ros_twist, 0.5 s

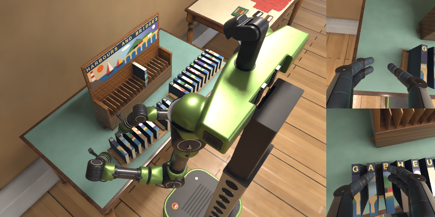R 527 164 164, 43 -12 -89, -13 -99 7, 30, tips 0 -24 145, 12 23 147, -12 23 146. L 480 396 182, 50 0 -87, -1 -100 0, 30, tips 0 24 145, 12 -23 147, -12 -23 147. Base. Camera -166 666 1480, 37 -46 -80, -78 -63 0

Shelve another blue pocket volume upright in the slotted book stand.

right_twist: {linear: {x: -0.004, y: 0.019, z: -0.027}, angular: {x: 0.02, y: 0.34, z: -0.01}}
right_gripper: {position: 0.029}
right_thumb: {thumb_x: 0.000, thumb_y: 0.000, thumb_z: 0.000}
right_index: {index_x: 0.000, index_y: 0.000, index_z: 0.000}
right_middle: {middle_x: 0.000, middle_y: 0.000, middle_z: 0.000}
left_twist: {linear: {x: 0.000, y: 0.000, z: 0.000}, angular: {x: 0.00, y: 0.00, z: 0.00}}
left_gripper: {position: 0.030}
left_thumb: {thumb_x: 0.000, thumb_y: 0.000, thumb_z: 0.000}
left_index: {index_x: 0.000, index_y: 0.000, index_z: 0.000}
left_middle: {middle_x: 0.000, middle_y: 0.000, middle_z: 0.000}
cmd_vel: {linear: {x: 0.000, y: 0.000}, angular: {z: 0.000}}
